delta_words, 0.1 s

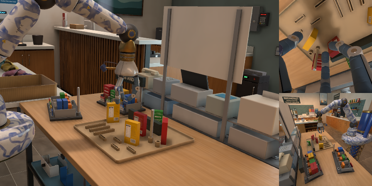R -41 311 1111, -1 100 1, 44 -1 90, 44, tips 0 -58 147, 14 8 147, -14 8 147. Base. Camera 491, 1 25 97, 100 -5 0

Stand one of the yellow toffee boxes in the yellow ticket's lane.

R right 37 down 29 near 36 cw 5 close 1t500500500i500500500m500500500
